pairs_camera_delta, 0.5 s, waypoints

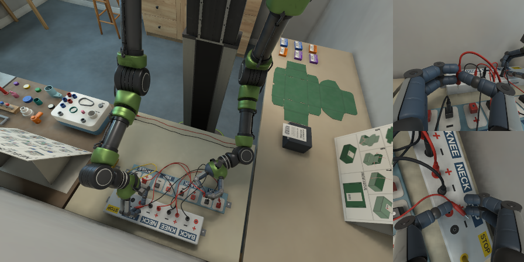R -213 296 692, 24 87 42, -46 49 -74, 19, tips 0 -19 129, 12 17 130, -12 18 130. L 27 239 661, -45 74 -50, -89 -38 25, 0, tips 0 8 126, 12 -8 130, -12 -9 130. Base. Camera 810, 6 -52 -85

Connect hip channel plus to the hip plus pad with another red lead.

R: position x=-3 y=-1 z=+2 rotation rx=+11.0 ry=-23.9 rz=-7.3 grip=-3 thumb thumb_x=+0 thumb_y=+1 thumb_z=+0 index index_x=+0 index_y=-1 index_z=+1 middle middle_x=+0 middle_y=-1 middle_z=+1 | L: position x=+0 y=+0 z=+0 thumb thumb_x=+0 thumb_y=-15 thumb_z=-12 index index_x=+0 index_y=+14 index_z=-10 middle middle_x=+0 middle_y=+15 middle_z=-10 | base forward=+0 left=+0 turn_left=+0.0
